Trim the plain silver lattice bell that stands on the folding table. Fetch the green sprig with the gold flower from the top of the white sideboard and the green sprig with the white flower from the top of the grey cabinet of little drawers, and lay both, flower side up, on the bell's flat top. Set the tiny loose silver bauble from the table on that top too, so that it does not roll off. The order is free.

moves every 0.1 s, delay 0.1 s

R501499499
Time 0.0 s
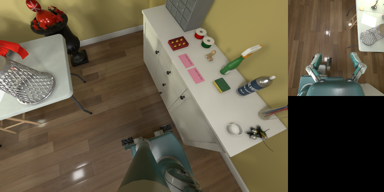C568 R420534223433573483459484590070 E572569

E492497
E471490
E440480
E406469
E378460
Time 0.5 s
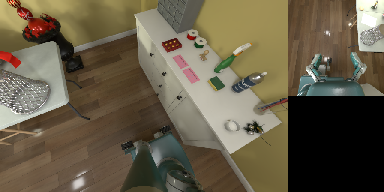C567 R421535218435573479454484587070 E569567

E358453
E349450
E350451
E363455
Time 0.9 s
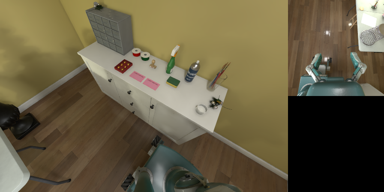C556 R445538174458573446413484546070 E534556

E387463
E419473
hold
hold
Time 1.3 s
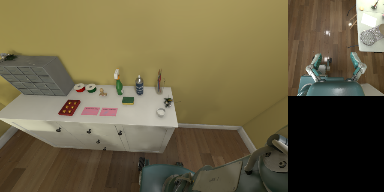C547 R479541153488573432401484500070 E506547

hold
hold
hold
hold
hold
